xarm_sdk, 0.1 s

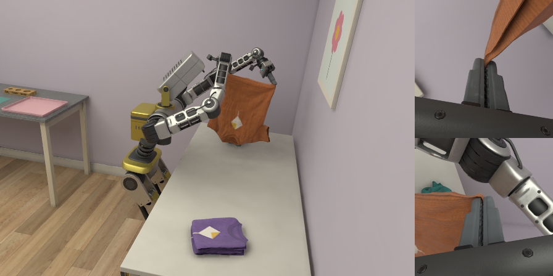R 295 260 1300, -13 85 -52, 5 53 85, 2. L 594 286 1265, 57 -48 -66, -12 75 -65, 2. Base. Camera 514 -1608 1735, -13 90 -41, 98 18 8
right.set_servo_cartesian([294.7, 259.5, 1300.2, 121.3, -6.4, -175.0])
right.set_gripper_position(15)
left.set_servo_cartesian([593.9, 285.7, 1265.3, -135.6, 21.7, -150.7])
left.set_gripper_position(18)
base.move(0.0, 0.0, 0.0)

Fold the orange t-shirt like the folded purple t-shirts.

right.set_servo_cartesian([285.3, 273.7, 1297.1, 121.0, -8.4, -175.0])
right.set_gripper_position(0)
left.set_servo_cartesian([588.5, 292.9, 1282.4, -137.6, 25.4, -152.5])
left.set_gripper_position(0)
